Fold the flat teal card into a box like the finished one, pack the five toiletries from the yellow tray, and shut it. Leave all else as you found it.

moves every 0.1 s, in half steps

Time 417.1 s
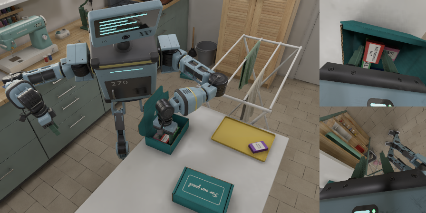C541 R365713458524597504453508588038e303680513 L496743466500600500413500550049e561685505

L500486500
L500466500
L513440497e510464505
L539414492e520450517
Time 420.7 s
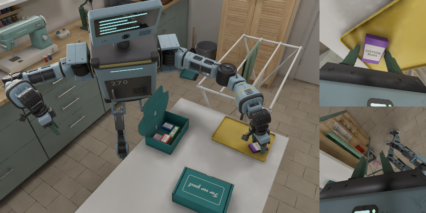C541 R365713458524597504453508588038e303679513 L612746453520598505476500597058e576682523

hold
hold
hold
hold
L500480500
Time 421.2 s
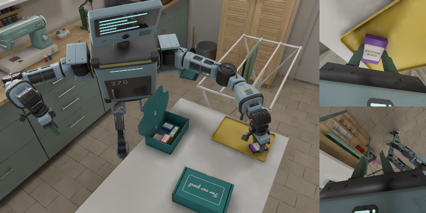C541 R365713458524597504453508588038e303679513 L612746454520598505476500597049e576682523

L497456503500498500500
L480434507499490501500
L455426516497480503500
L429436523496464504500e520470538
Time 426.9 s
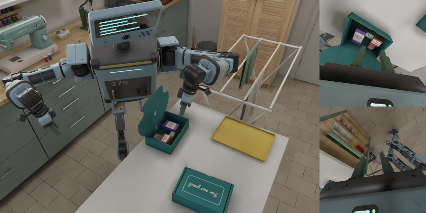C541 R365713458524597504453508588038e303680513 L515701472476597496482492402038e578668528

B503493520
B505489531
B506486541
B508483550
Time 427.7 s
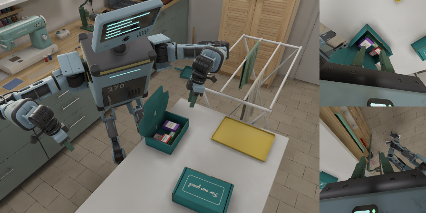C541 R389713431521597511429508570038e313680469 L529701489478597489511492401038e573668559

B512473578
B513473581
B513473580
B512474578
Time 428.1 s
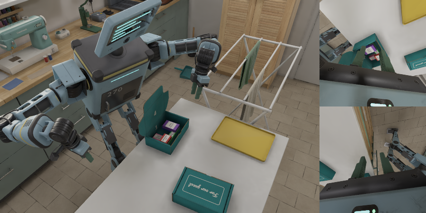C541 R414713415518597516414508550038e330680434 L535701505481597484535492407038e562668583

B512475575
B511476572
B510477566
B509479560
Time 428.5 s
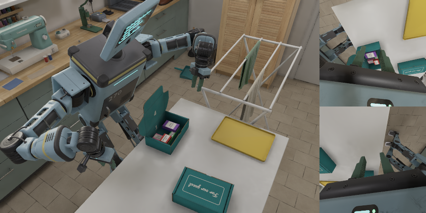C541 R438713406514597519405508531038e353680406 L538701520485597481553492416038e547668603

B508482552
B507486543
L501500501 B505489533
B503492522
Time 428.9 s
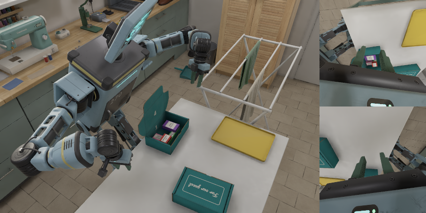C541 R452713404512597521402508520038e370680392 L538701528487597479563492423038e536668613

B501496512
hold
hold
hold
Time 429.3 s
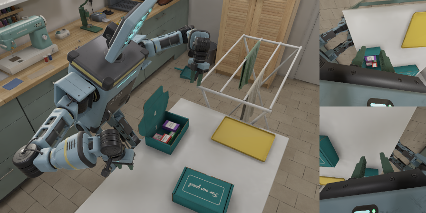C541 R454713404512597521402508519038e372680390 L538701530488597479564492424038e534667614

hold
hold
R503492524503504500500 L482502500496496504500
R508482552506510500504 L463506501491490511504
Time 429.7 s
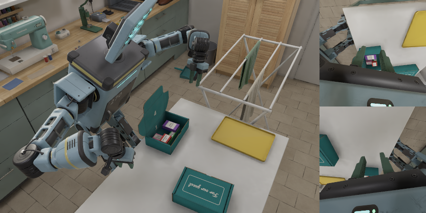C541 R454712407512597522403508521038e373680390 L535701529486596477566492425038e533668615

R513474574508514501500 L449508503486486515500
R515470586511516501500 L440510502485482519500
R514468594513518502500 L431512500483482520500
R514466597513518502500 L428510500485482522500
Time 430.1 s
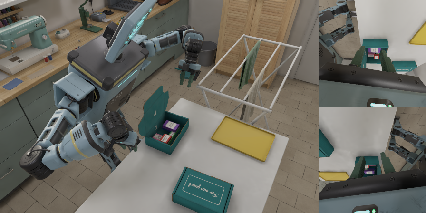C541 R457706426515595528406505533042e379681389 L522704530477590464576493435042e530671623

R514466594513518502500 L432510502485482522500
R514468589513516502500 L438510502485484522500
R511476573511512501500 L448508501488488519500
R509482556508510501500e536494498 L460506500492490515500
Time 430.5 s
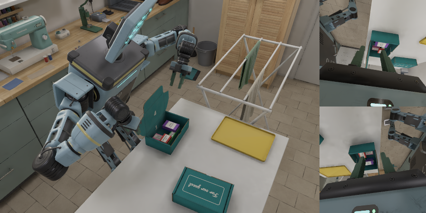C541 R460700444518593534410501544042e391682388 L509706530469582452583499445042e524674631

R505490530 L477502499
R502496509503502500500 L493502498497498503500
hold
L501500501500500500500
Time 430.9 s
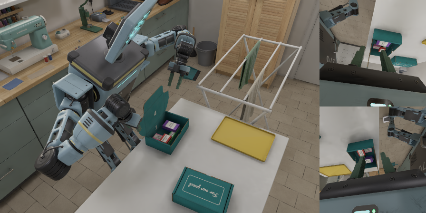C541 R461699446518592535411500545042e393681387 L507706530468581450584500446042e523675632

hold
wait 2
R500498500
hold
hold
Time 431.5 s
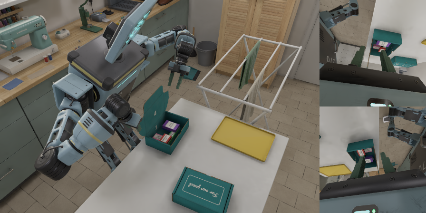C541 R461698446518592535411500545042e393681387 L507706530468581451584500446042e523674633

R500498500
hold
hold
R506510513494498502500 L492510485503502497500
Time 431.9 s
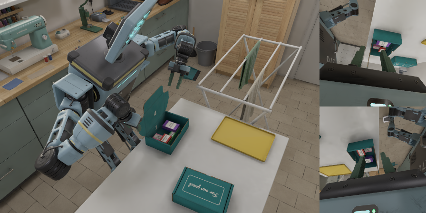C541 R461698446518592535411500545042e393681387 L507706530469581451584500446042e523674633

R515520526491496505494 L485518474509504495494
R522528534488496505500 L479526465512506492500e540490443
R522530537487496506500 L478526460512506492500
R519526537488494505500 L478524463512504492500
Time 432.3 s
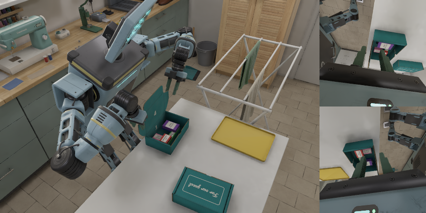C541 R465704454512596527409500542036e407682388 L503711522471586459582500442036e531673621

R515522529490496504464 L483520472509504495464
R509512516494498502500 L491512484504502496500
hold
hold
